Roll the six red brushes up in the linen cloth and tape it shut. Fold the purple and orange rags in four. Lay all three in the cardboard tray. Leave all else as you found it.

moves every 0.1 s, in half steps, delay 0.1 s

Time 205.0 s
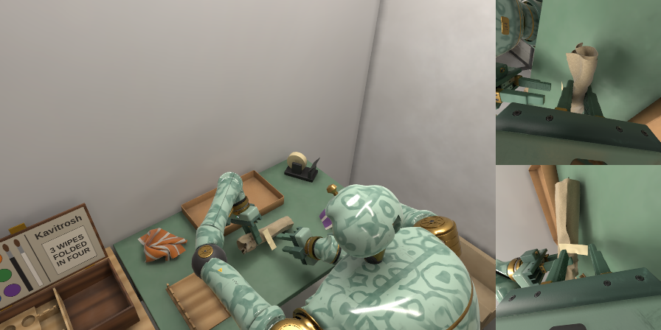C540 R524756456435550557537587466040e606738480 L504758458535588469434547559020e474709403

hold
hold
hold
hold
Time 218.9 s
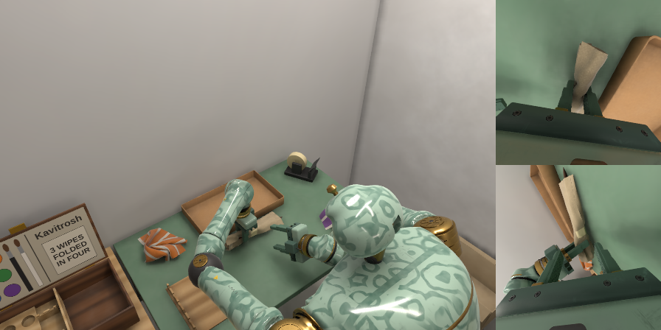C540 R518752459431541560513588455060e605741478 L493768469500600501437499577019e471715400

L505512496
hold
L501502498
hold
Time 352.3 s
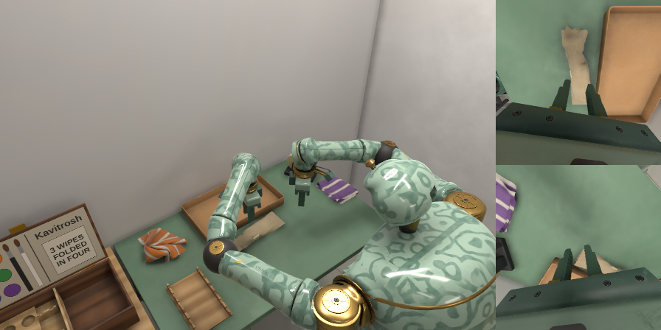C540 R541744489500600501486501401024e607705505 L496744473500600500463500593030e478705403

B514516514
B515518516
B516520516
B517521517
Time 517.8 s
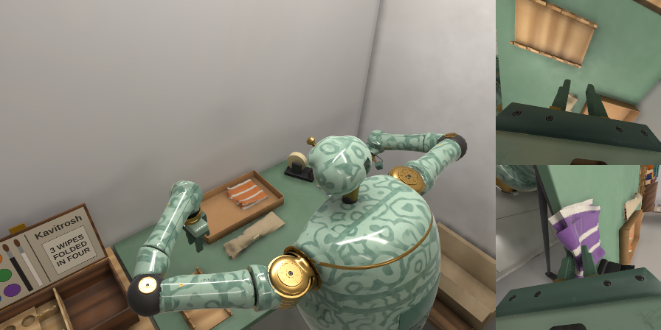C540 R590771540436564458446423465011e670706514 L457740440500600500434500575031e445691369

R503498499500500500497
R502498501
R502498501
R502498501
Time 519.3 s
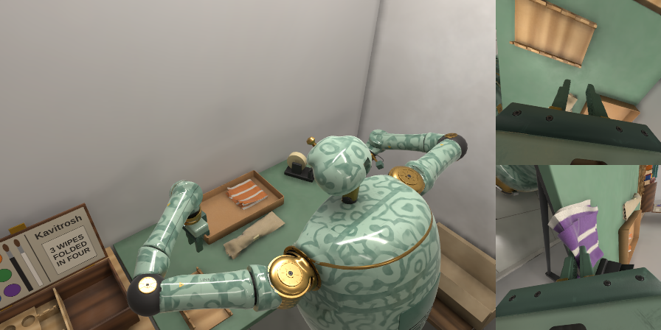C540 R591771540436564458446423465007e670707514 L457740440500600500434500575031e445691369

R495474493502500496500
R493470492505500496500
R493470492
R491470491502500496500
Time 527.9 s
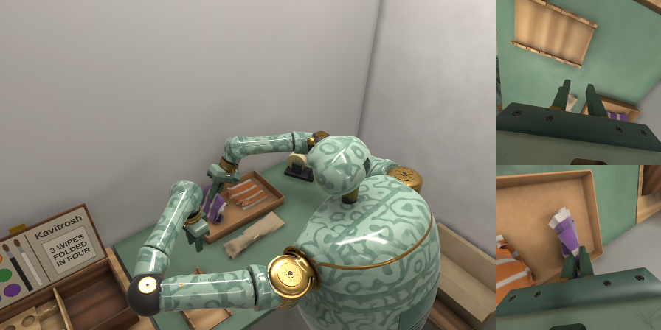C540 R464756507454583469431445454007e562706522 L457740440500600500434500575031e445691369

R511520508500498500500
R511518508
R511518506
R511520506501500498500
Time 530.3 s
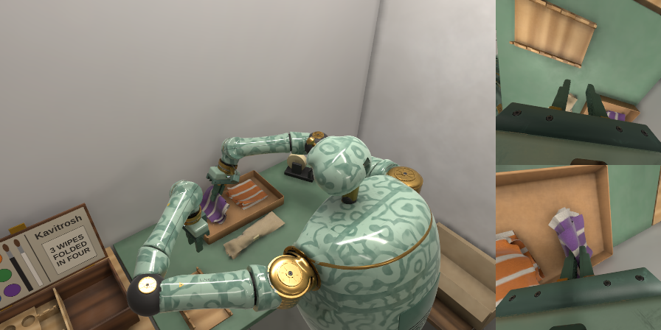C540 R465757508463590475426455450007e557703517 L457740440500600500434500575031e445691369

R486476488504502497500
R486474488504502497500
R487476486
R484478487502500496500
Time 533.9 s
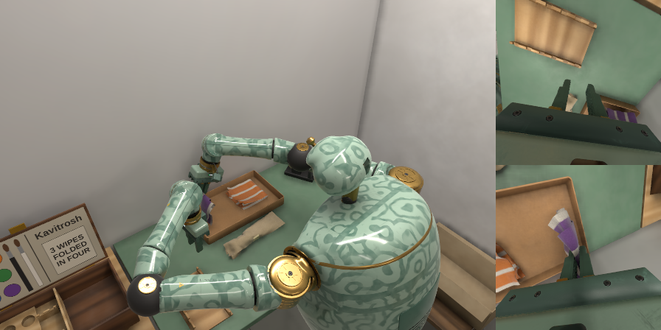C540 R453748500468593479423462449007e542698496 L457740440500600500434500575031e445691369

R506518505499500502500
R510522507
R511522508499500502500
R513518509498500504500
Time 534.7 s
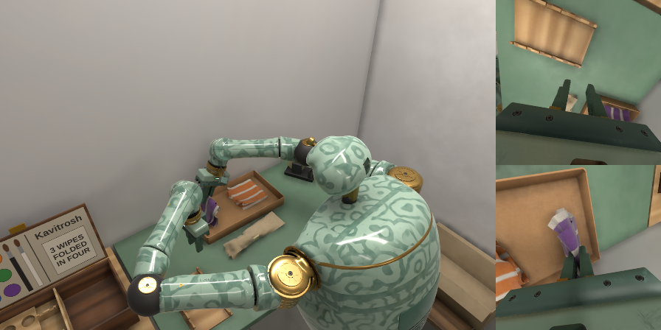C540 R458755503465591477424458450007e550703509 L457740440500600500434500575031e445691369

R519516512
R519514512496500503500
R518514509495500504500
R519514512
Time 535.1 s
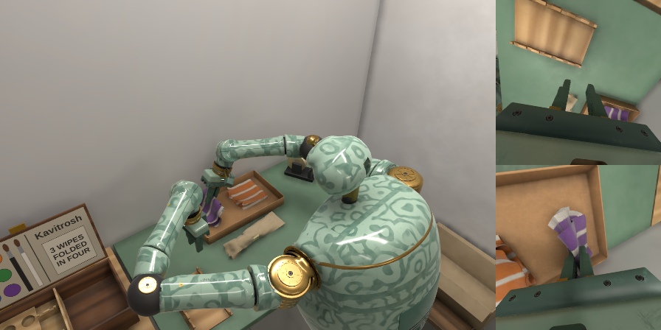C540 R462759506462589475426455451007e555705516 L457740440500600500434500575031e445691369

R519514512499498502500
R518514509499498502500
R516514508
R515516510
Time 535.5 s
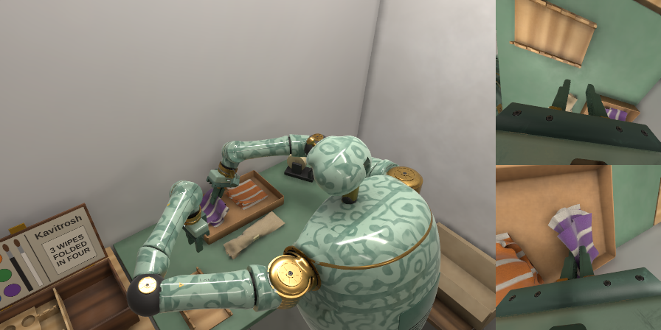C540 R465762508461588473427453451007e559707519 L457740440500600500434500575031e445691369

R515516510
R515514510499500502500
R515514510
R515514510
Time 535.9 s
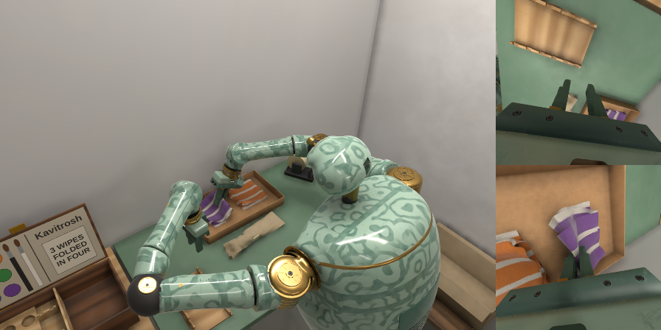C540 R468766511460588473427452451007e563709522 L457740440500600500434500575031e445691369

R515514510500498500500
R509508505
hold
hold
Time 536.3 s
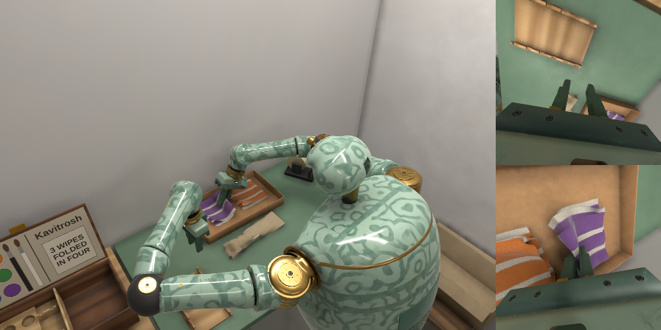C540 R471769512460588472428452450007e564710523 L457740440500600500434500575031e445691369

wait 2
R499498497500500500504
R497496496
R497496496500500500505
R498496499
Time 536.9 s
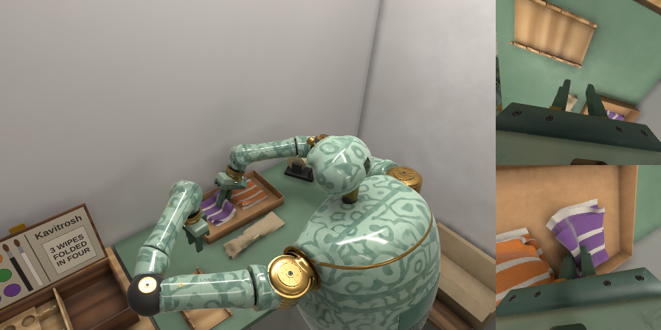C540 R470768512460588472428452450016e564710523 L457740440500600500434500575031e445691369

R500496500
R505496503
R512496506
R516496508
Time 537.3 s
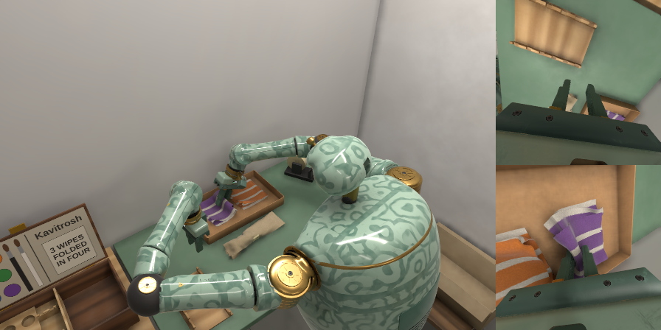C540 R471768512460588472428452450016e565710524 L457740440500600500434500575031e445691369

R516494508
R513492509
R511488508
R509482505
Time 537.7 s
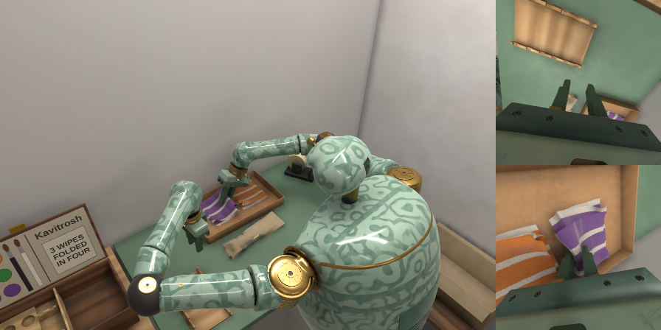C540 R474767514460588472428452450016e568709526 L457740440500600500434500575031e445691369

R507476504
R507472504
R507472504
R508472502
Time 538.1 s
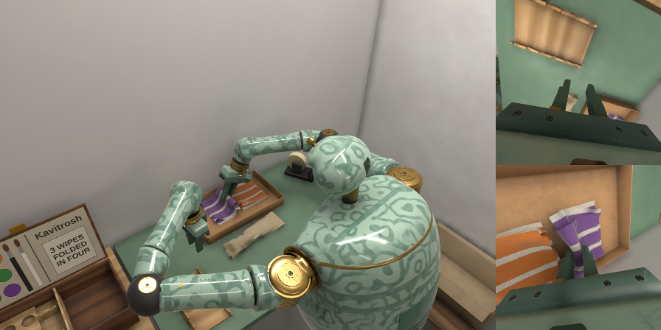C540 R475762516460588473428452450016e569706527 L457740440500600500434500575031e445691369

R506474501
R504484502
hold
hold
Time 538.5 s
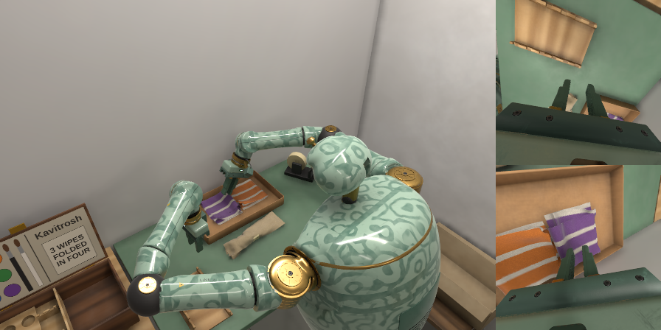C540 R476757516460587472428452450016e570704528 L457740440500600500434500575031e445691369

hold
R514490491504488497504 L511502508500502500504
R524482485508474493509e498478499 L522506518500502500508
R527478483509468491500 L529506522500502500500
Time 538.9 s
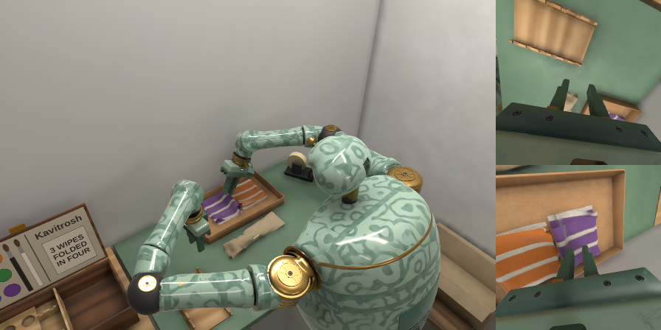C540 R478756515465589472432455443025e570702528 L460741442500600500435500576039e444691371

R528480481509468491504 L527508521500502500505
R528482481509468491500 L527508521500504500500
R528484481509468491505 L527508521500504500504
R529488479508468493500 L526508520
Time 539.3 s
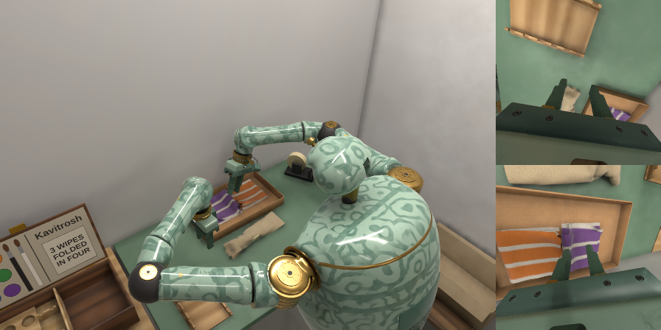C540 R484752511477593471446463425034e569699527 L465743447500600500436500577048e444691378

R529492479509470496505 L525508517500502500503
R528496481511470497500 L523508517
R528498481510468498506 L523508517500502500503
R527500478510468498500 L522510518
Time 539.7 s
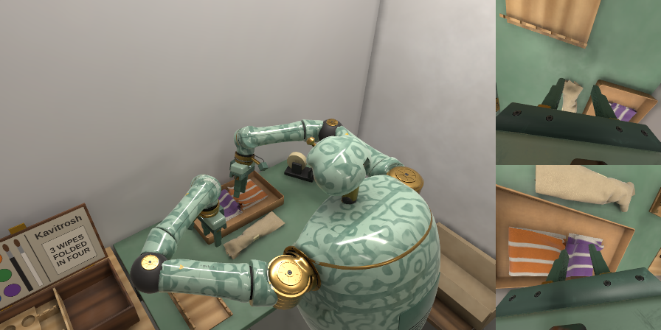C540 R490751507486595474464470411045e570697528 L470745451500600500437500578054e443690384

R529502479511468501506 L522510518501502498503
R529504479511468501500 L523510517
R530504477510468498505 L523508517500502500503
R529502479510468498500 L523510517500502500500
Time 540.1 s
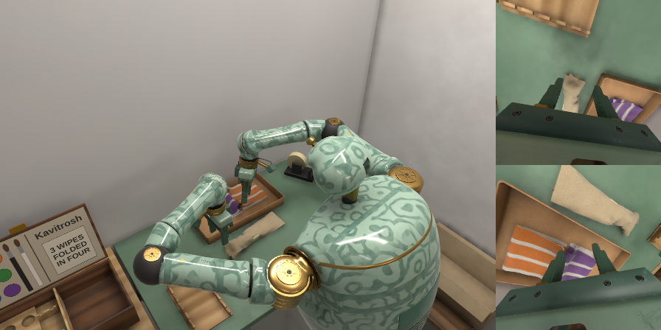C540 R496752502492597478487478403056e572697529 L475747455500600499438500579060e444691390

R529502479510468498506 L521510516500502500504
R529504479509468500500 L521510516
R529504479511468501505 L523508517502502501503
R529504479512468499500 L523508517
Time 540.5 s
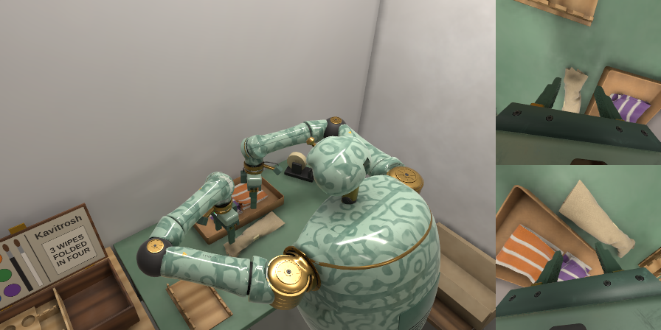C540 R503752498496599485511485402067e574696530 L480750459500600500440500580067e444692396

R529502479510468498506 L521510516500502500503
R530502477510468498500 L521510516
R529504479509470500506 L522510518501502498503
R529504479509468500500 L523510517
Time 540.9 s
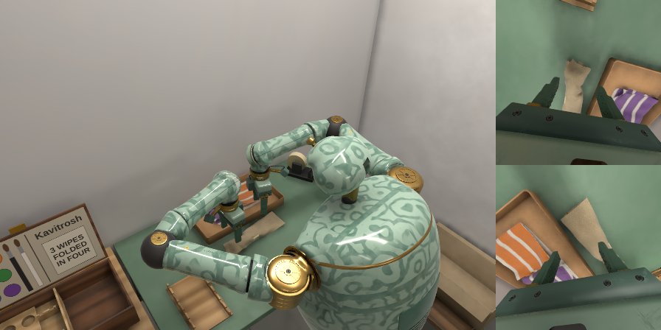C540 R509753493499600492535493407079e574696530 L484752463500600500441501580073e445693402

R529504479510468498505 L523510517500502500503
R529502479512468499500 L523508517
R528502481509470500500 L521508516502502501500
R518500487504482500500 L513506509
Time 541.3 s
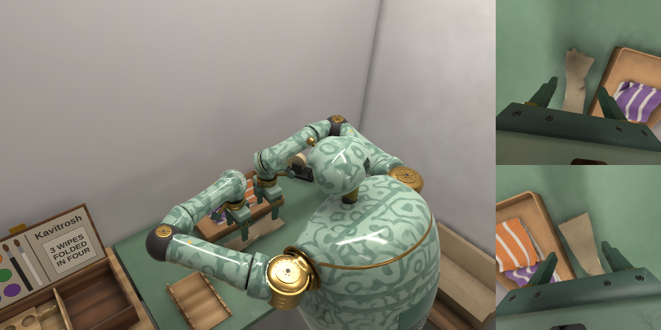C540 R515754489500600499556500417084e575695530 L489754467500600500442500581076e447693407

R505500494
hold
hold
hold
hold
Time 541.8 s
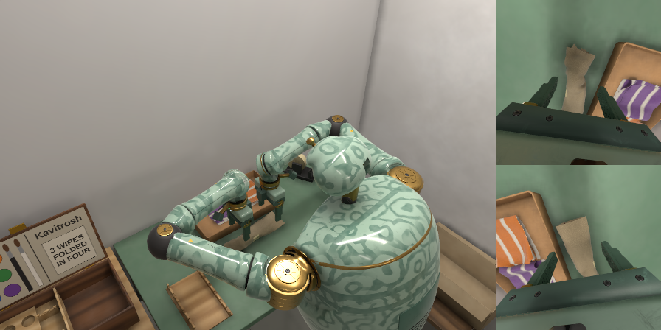C540 R516754488500600500558500419084e575695530 L490755467500600500442500581076e447694408

L500498500
L498496499
hold
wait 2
R501516498 L504518500500500500497
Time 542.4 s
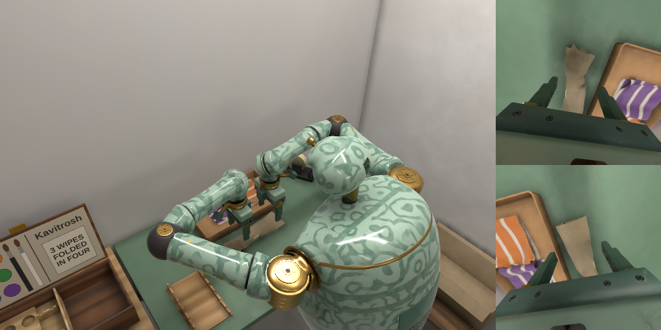C540 R515754488500600500558500419084e575695530 L489754467500600500442500581076e447693408

R499536497500500500497 L507536499
R498544499 L508542497
R500542500 L508540497500500500495
R501540498 L508540497
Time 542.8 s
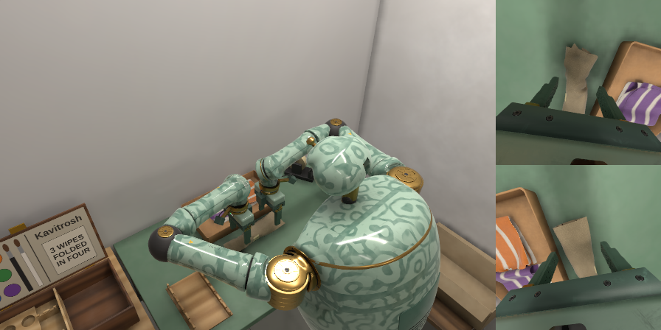C540 R515762488500600500558499419081e574701530 L491762467500600500442500581068e447699409

R499538497502500501497 L507538499
R499530497 L504530500
R501520498500500500497 L503520499500500500496
R503514499 L501514498
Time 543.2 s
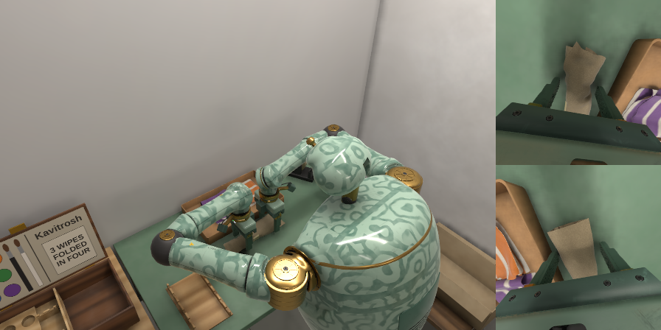C540 R515769488500600500558500419075e573706530 L492769467500600500442500581064e447703410

R503512499 L501512498
R501508498 L501508498
R501502498
hold
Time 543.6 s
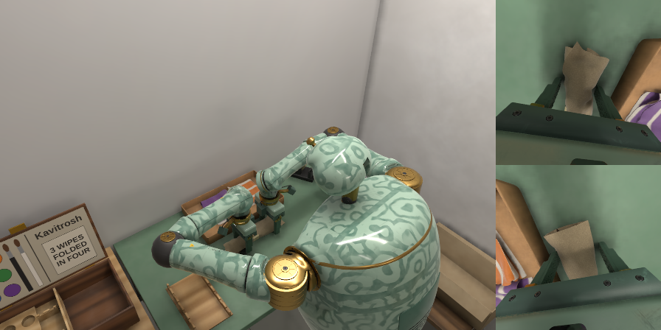C540 R515772488500600500558500419075e574707530 L492772467500600500442500581064e448705410

hold
hold
hold
hold
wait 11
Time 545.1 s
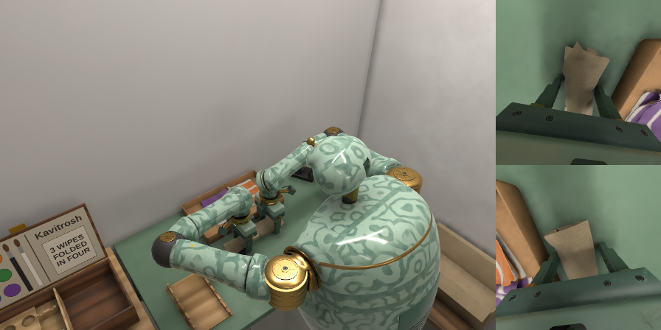C540 R515771488500600500558500419075e574707530 L492771467500600500442500581064e447705410

hold
hold
hold
hold
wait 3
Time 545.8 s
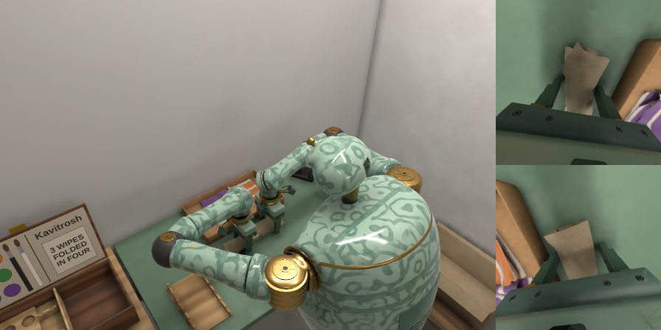C540 R515771488500600500558500419075e574707530 L492771467500600500442500581064e447705410

hold
hold
hold
hold
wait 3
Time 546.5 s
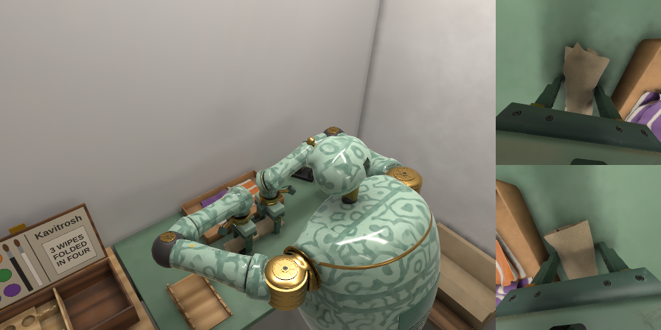C540 R515771488500600500558500419075e574707530 L492771467500600500442500581064e447705410

hold
hold
hold
hold
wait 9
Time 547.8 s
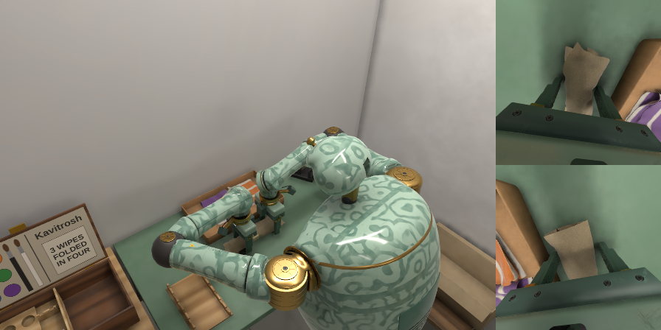C540 R515771488500600500558500419075e574707530 L492771467500600500442500581064e447705410

hold
hold
hold
hold
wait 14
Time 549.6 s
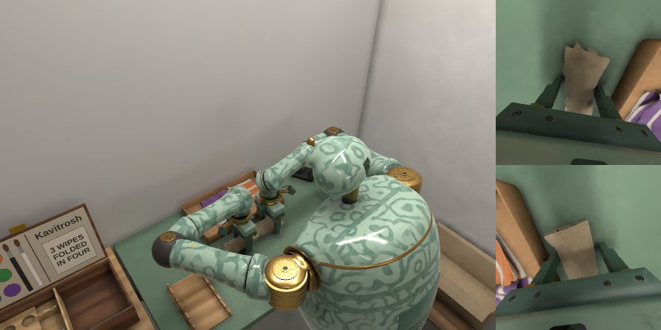C540 R515771488500600500558500419075e574707530 L492771467500600500442500581064e447705410

hold
hold
hold
hold
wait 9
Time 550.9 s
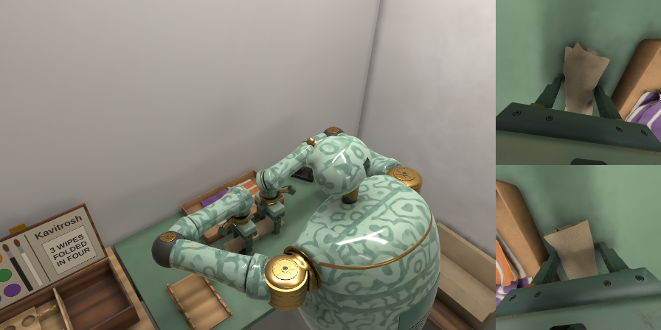C540 R515771488500600500558500419075e574707530 L492771467500600500442500581064e447705410

hold
hold
hold
hold
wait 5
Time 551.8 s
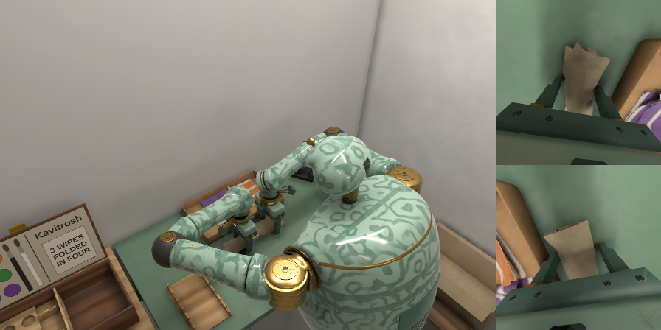C540 R515771488500600500558500419075e574707530 L492771467500600500442500581064e447705410

hold
R500498500500500500497 L500500500500500500497
L500500500500500500497
R500500500500500500497
L501498498
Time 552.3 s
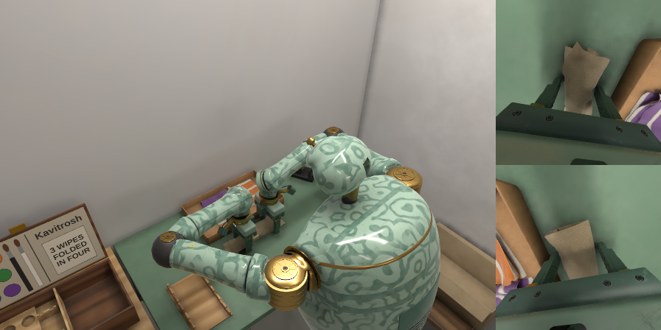C540 R515771488500600500558500419069e574707530 L492772467500600500442500581064e448705410

R500498500500500500497
R500498500
R500498500500500500497
hold
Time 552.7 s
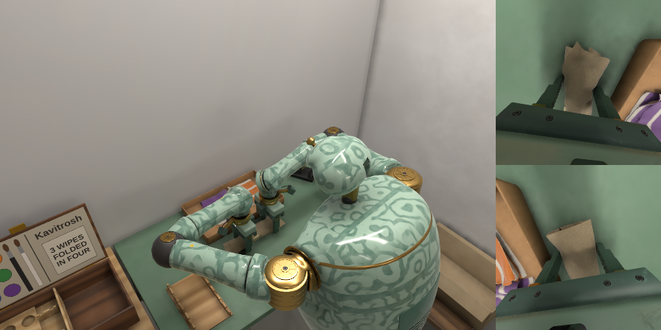C540 R515771488500600500558500419063e574707530 L492771467500600500442500581061e447705410

hold
hold
hold
hold
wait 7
